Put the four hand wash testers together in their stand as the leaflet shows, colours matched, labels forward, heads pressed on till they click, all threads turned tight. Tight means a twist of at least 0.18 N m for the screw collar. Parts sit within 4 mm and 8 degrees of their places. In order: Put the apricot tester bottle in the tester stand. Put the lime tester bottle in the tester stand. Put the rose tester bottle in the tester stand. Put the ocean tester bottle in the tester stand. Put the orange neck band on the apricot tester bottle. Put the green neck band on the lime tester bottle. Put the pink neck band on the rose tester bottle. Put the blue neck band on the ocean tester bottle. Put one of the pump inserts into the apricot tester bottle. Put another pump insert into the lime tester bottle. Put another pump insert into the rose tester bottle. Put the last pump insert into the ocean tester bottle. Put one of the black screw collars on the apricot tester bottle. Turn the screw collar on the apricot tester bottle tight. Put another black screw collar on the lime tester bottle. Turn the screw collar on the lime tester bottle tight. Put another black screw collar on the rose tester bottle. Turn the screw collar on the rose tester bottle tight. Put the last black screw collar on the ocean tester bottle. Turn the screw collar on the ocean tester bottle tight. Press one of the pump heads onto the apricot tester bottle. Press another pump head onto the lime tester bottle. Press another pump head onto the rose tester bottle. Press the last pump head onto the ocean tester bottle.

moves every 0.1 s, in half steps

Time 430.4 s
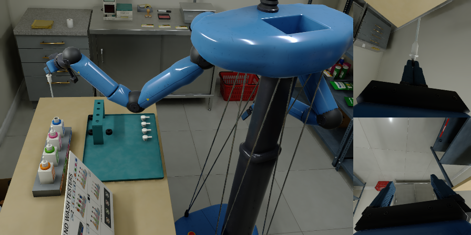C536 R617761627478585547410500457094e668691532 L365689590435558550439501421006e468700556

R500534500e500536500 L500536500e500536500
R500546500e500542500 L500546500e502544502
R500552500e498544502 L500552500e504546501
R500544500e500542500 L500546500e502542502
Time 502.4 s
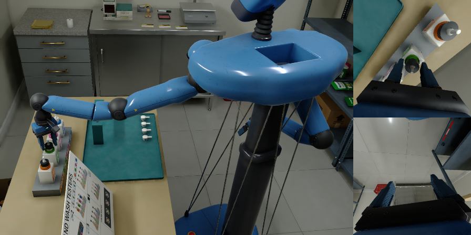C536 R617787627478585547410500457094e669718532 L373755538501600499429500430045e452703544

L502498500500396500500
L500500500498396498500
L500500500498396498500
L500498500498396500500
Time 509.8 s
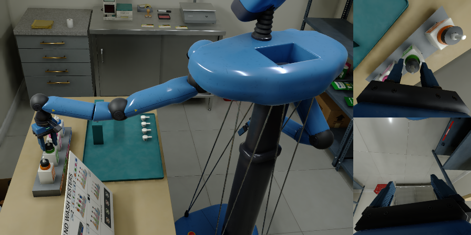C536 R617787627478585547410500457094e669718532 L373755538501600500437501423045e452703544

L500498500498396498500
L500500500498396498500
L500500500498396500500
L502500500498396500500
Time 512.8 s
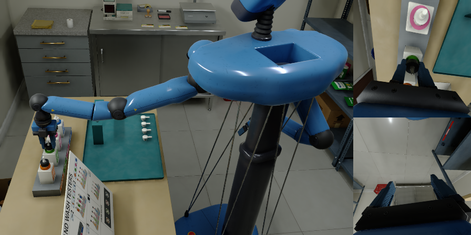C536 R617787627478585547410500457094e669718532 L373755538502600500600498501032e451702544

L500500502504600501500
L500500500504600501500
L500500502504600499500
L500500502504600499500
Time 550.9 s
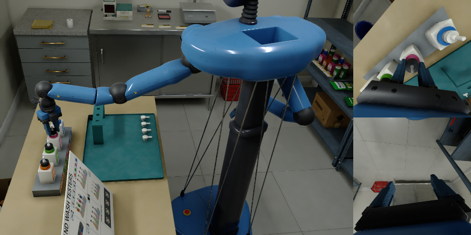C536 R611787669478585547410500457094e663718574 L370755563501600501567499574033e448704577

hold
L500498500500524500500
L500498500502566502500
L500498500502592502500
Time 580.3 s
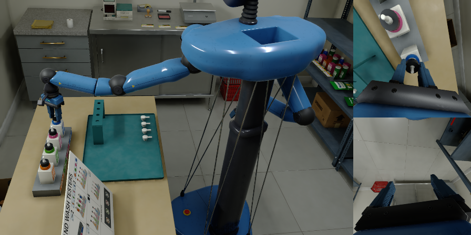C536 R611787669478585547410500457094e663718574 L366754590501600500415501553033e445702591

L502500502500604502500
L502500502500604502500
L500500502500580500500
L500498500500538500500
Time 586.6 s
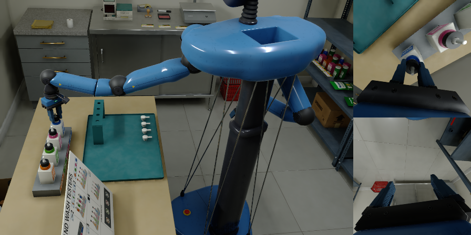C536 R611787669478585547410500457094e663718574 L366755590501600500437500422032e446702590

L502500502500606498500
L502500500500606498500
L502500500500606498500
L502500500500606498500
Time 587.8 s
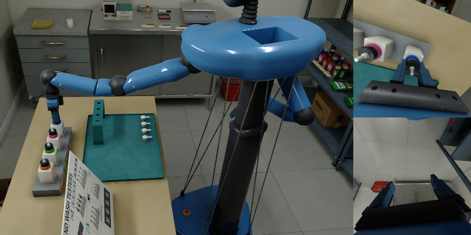C536 R611787669478585547410500457094e663718574 L366756590500600500476500597032e446703591

L502500498498500500500
hold
hold
L500500500498500498513
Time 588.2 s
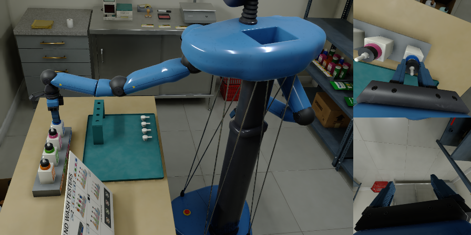C536 R611787669478585547410500457094e663718574 L366756590500600500476500597032e446703591

hold
hold
hold
hold
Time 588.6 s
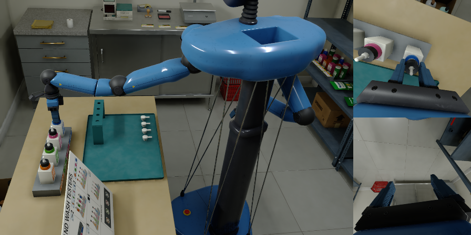C536 R611787669478585547410500457094e663718574 L366756590501600499476501597043e446703591

hold
L500498500500494500500
L500498500500456500500
L500498500500414500500
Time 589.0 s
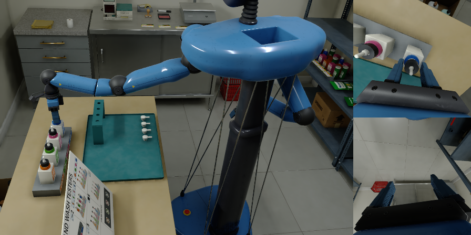C536 R611787669478585547410500457094e663718574 L366756590501600499469501595045e445702591

L500498500500396502500
L500498500500394502500
L502500500500394500500
L502500500500396500500
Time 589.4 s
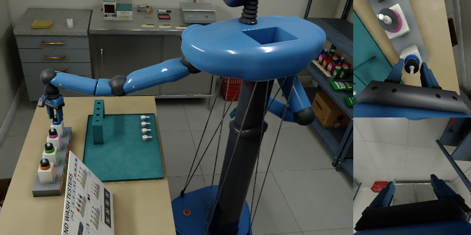C536 R611787669478585547410500457094e663718574 L366755590501600500407501536045e446703591

L500500500500396500500
L500500500500394500500
L500498500500394500500
L500500500500394500500
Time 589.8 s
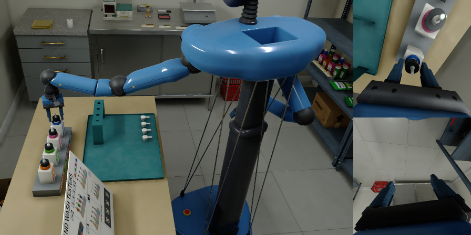C536 R611787669478585547410500457094e663718574 L366755590500600500406500466045e446703590

L500500500500394500500
L500500502500394500500
L500500502500394500500
L500500500500394500500
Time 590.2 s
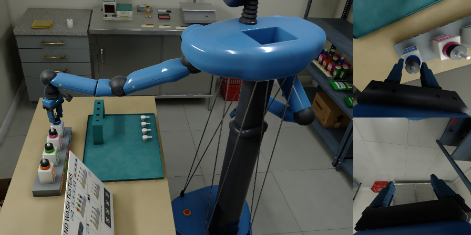C536 R611787669478585547410500457094e663718574 L366756590500600500460500408045e446703590

L500498500500394502500
L500498500500396502500
L500500500500396500500
L500500500500394500500
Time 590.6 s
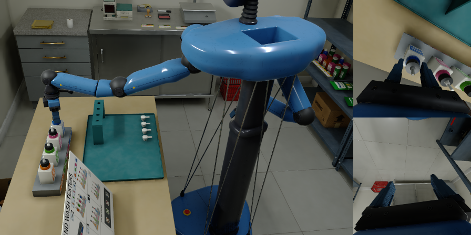C536 R611787669478585547410500457094e663718574 L366756590499600500539500408045e446704590

L500498500500394500500
L500500500500394500500
L500500500500394500500
L502498500500394500500
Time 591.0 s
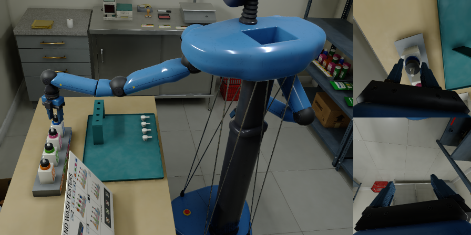C536 R611787669478585547410500457094e663718574 L366756590500600499597500476045e446703591

L500498498500394502500
L500500498500402502500
L502500500500440500500
hold
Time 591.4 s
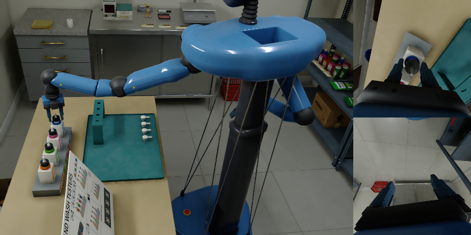C536 R611787669478585547410500457094e663718574 L366755590500600499591501541045e446704591

L500500500500498500500
hold
L500498500500500500460
L500498500500500500460
L500500500500500500460
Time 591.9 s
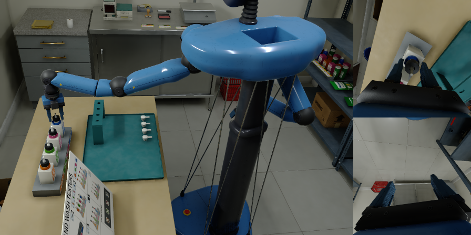C536 R611787669478585547410500457094e663718574 L366755590500600499591501542038e446704591

L500500500
L500500500500500500467
hold
L500500500500508500500
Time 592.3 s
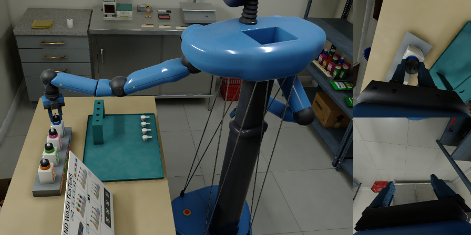C536 R611787669478585547410500457094e663718574 L366756590500600499591501542033e446704591

L500500500500546500500
L500500500500586500500
L500500500500602500500
L500500500498604500500
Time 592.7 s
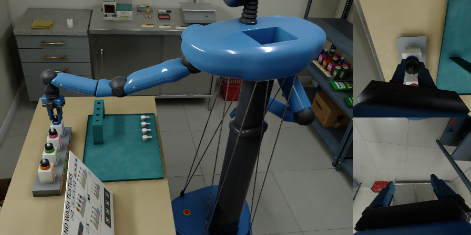C536 R611787669478585547410500457094e663718574 L366756590499600500598501479033e446704591

L500500500498606500500
L500500500498606498500
L500500500500606498500
L500500500500606498500
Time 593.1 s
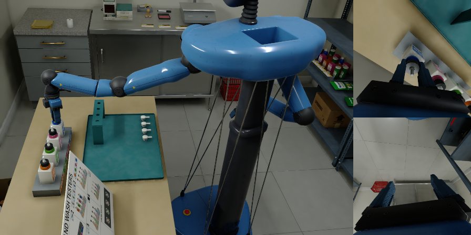C536 R611787669478585547410500457094e663718574 L366756590499600500552500414033e446704591

L500500500500606500500
L500500500498606500500
L500500500498606500500
L500500498498606500500
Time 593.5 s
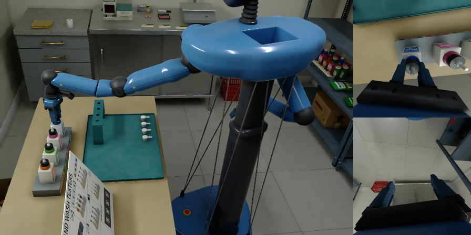C536 R611787669478585547410500457094e663718574 L366756590499600500483500402033e446704591

L500500498500604500500
L500500498498606500500
L500500500498606500500
L498500500498606500500
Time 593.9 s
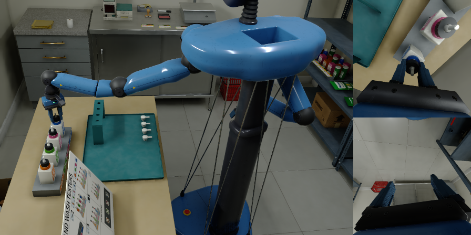C536 R611787669478585547410500457094e663718574 L366756590500600500411500454033e446704590

L498500500498606500500
L500500500498606500500
L500500500498606500500
L500500500500606500500
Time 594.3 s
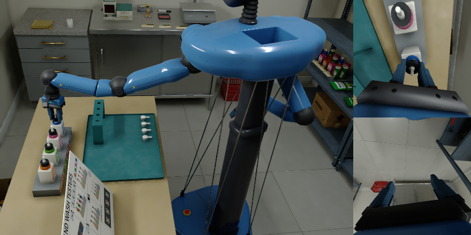C536 R611787669478585547410500457094e663718574 L366756590500600499403500523033e446704591

L500500500500606500500
L500500500500606500500
L500500500500604500500
L500500500500598500500
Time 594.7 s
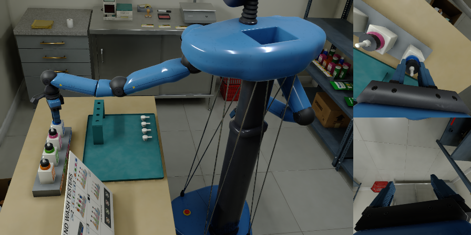C536 R611787669478585547410500457094e663718574 L366756590500600499450500587033e446703591

L500500500500560500500
L500500500500520500500
hold
hold
L500500500500500500512
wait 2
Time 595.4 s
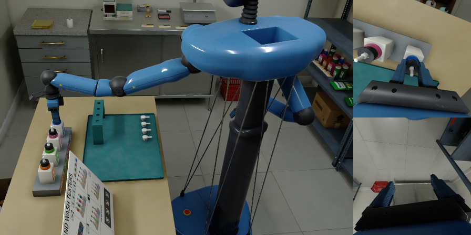C536 R611787669478585547410500457094e663718574 L366756590500600499475501597033e446703591

hold
hold
hold
L500498500500492500500
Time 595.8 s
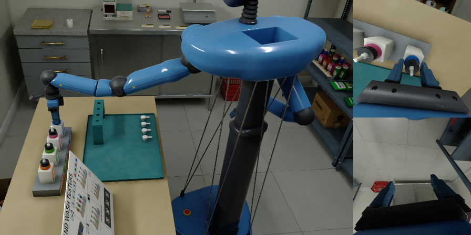C536 R611787669478585547410500457094e663718574 L366756590500600499475501597045e446703591

L500498500500454500500
L500500500500414500500
L500500500500398502500
L500500500500396502500
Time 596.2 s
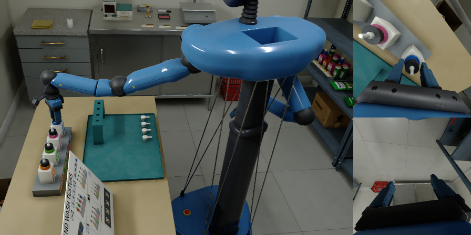C536 R611787669478585547410500457094e663718574 L366756590500600499428500570045e446704591

L500500500500394500500
L500498500500394500500
L500498500500394500500
L502500500500394500500
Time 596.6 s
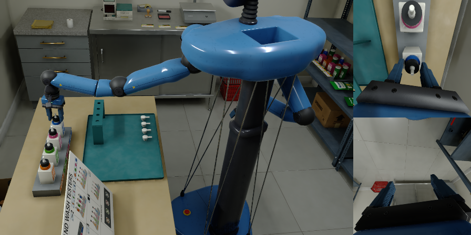C536 R611787669478585547410500457094e663718574 L366756590500600499400500506045e446703591

L500500500500394500500
L500500500500394500500
L500498500500396500500
L502500500500396500500
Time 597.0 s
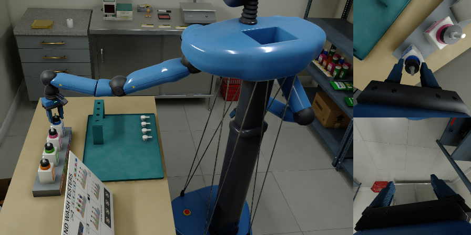C536 R611787669478585547410500457094e663718574 L366756590500600499435500424045e446703591

L500500500500394500500
L500500500500394500500
L500498500500394502500
L500500500500394502500
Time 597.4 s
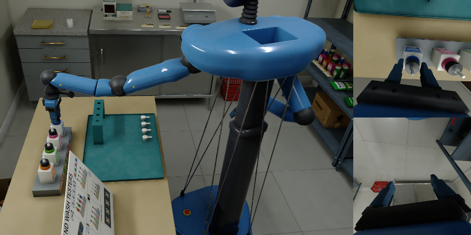C536 R611787669478585547410500457094e663718574 L366756590500600499511499401045e446703591

L500500500500394500500
L500498500500394500500
L500498500500396500500
L502500502500396500500
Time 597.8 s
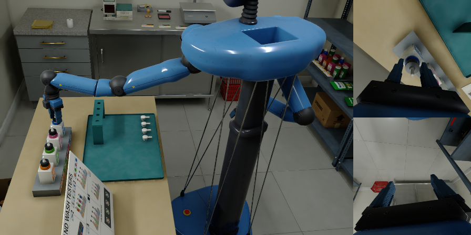C536 R611787669478585547410500457094e663718574 L366756590500600499580499440045e446703591

L500500500500394502500
L500500500500394502500
L500500500500394500500
L500500500500402500500
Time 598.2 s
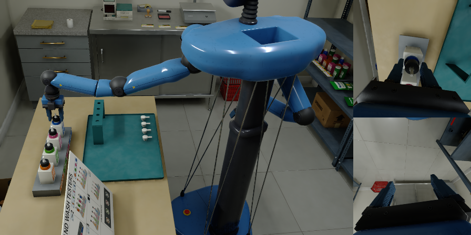C536 R611787669478585547410500457094e663718574 L366756590500600500598500517045e446703591

L500498500500440500500
L502500500500480500500
hold
L500500500
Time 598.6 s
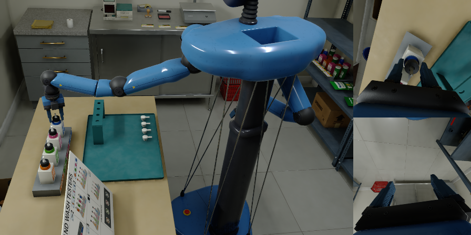C536 R611787669478585547410500457094e663718574 L366756590500600500590500543045e446703591

hold
L500498500500500500460
L500498500500500500460
L500500500500500500460
hold
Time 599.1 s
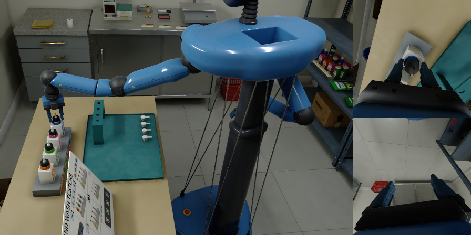C536 R611787669478585547410500457094e663718574 L366756590500600500590500543045e446703591

hold
L500498500500500500466
L500498500500508500500
L500500500500544500500
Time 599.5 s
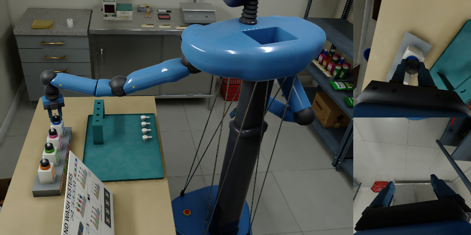C536 R611787669478585547410500457094e663718574 L366756590500600500593500536033e446703591

L500500500500582500500
L500500500500598500500
L500500500500602500500
L500500500500602500500
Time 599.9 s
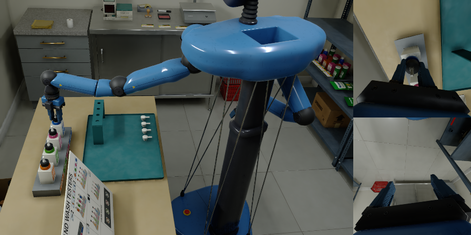C536 R611787669478585547410500457094e663718574 L366756590500600500593500463033e446703591

L500500500500602500500
L500500500500602500500
L500500500500602500500
L500500500500602500500
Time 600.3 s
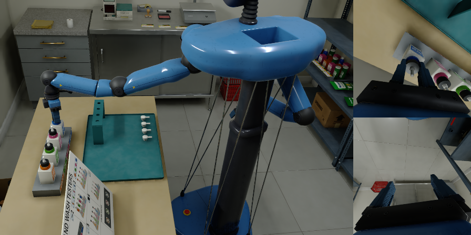C536 R611787669478585547410500457094e663718574 L366756590500600500539500408033e446703590

L500500500500602498500
L500500500500602498500
L500500500500602500500
L502500500500602500500
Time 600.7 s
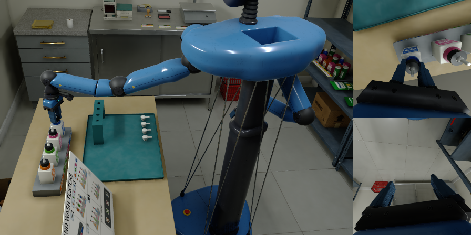C536 R611787669478585547410500457094e663718574 L366756590500600500462500407033e446703590

L502500500500602500500
L500500500500602498500
L500500500500602498500
L502500500500602500500
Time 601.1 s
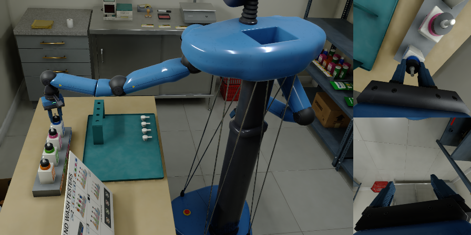C536 R611787669478585547410500457094e663718574 L366756590501600500412500452033e446702590

L502500500500598500500
L500500500500584498500
L500500500500568498500
L502500502500562500500
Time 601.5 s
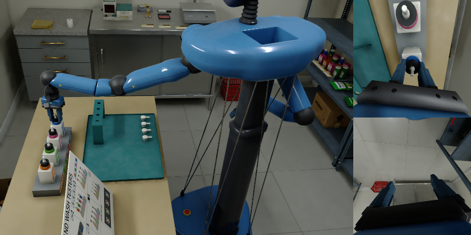C536 R611787669478585547410500457094e663718574 L366757589501600500402501520033e446702590

L502500502500558500500
L500500500500536500500
hold
L500500500500502500500
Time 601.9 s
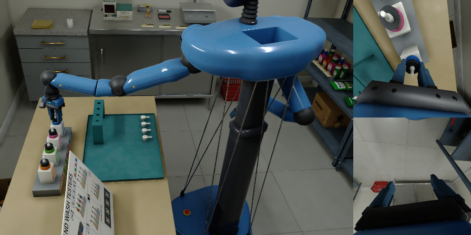C536 R611787669478585547410500457094e663718574 L366757590500600500409500541032e446703591

hold
L500500500500504500500
L500500500500520500500
L500500500500534500500
L500500500500526500500
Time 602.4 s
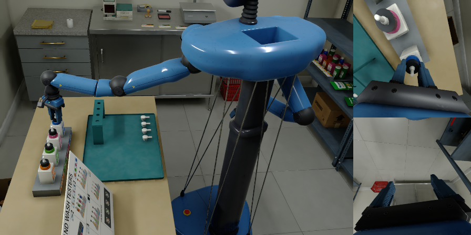C536 R611787669478585547410500457094e663718574 L366757590500600500414500551032e446703591

hold
hold
L500500500500504500513
hold
hold
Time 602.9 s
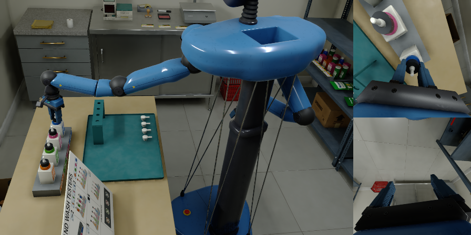C536 R611787669478585547410500457094e663718574 L366757590500600500416500554036e446703591

hold
hold
hold
hold
hold
